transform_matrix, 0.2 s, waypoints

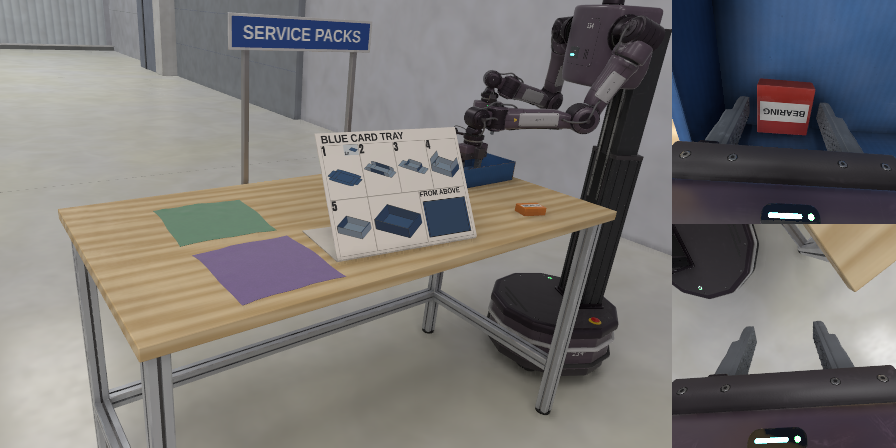R 362 -203 116, 0 0 -100, 99 -17 0, 60. L 555 175 26, 0 0 -100, -88 -47 0, 72. Base. Camera 1262 1885 533, -14 -92 -37, -99 12 7
right matrix: 0.170 0.985 0.001 0.362 0.985 -0.170 0.003 -0.203 0.003 0.001 -1.000 0.116; gripper: 0.060
left matrix: 0.470 -0.882 -0.003 0.555 -0.882 -0.470 0.001 0.175 -0.002 0.002 -1.000 0.026; gripper: 0.072
base: 0.000 0.000 0.000

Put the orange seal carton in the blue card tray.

right matrix: 0.170 0.985 0.002 0.362 0.985 -0.170 0.002 -0.203 0.003 0.001 -1.000 0.116
left matrix: 0.471 -0.882 -0.002 0.555 -0.882 -0.471 0.001 0.175 -0.002 0.002 -1.000 0.050
